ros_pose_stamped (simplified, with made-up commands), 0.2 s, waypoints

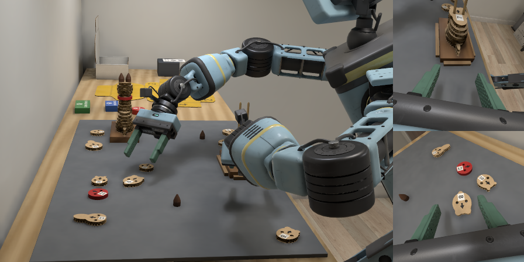R 646 144 77, 20 74 -64, 96 -27 -1, 66. L 380 130 75, 5 -83 -55, -100 -7 0, 63. Base. Camera 272 1290 515, 19 -94 -30, -98 -21 4
right_pose: {position: {x: 0.6457, y: 0.1441, z: 0.0765}, orientation: {x: -0.722, y: -0.548, z: -0.336, w: 0.258}}
right_gripper: {position: 0.0663}
left_pose: {position: {x: 0.3800, y: 0.1299, z: 0.0753}, orientation: {x: 0.644, y: -0.600, z: 0.345, w: 0.325}}
left_gripper: {position: 0.0633}
base: {forward: 0.0000, left: 0.0000, turn_left: 0.000}

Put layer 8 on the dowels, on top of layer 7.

right_pose: {position: {x: 0.6499, y: 0.1544, z: 0.0653}, orientation: {x: -0.728, y: -0.533, z: -0.348, w: 0.255}}
left_pose: {position: {x: 0.3675, y: 0.1711, z: 0.0692}, orientation: {x: 0.602, y: -0.613, z: 0.359, w: 0.364}}
base: {forward: -0.0001, left: 0.0000, turn_left: 0.000}
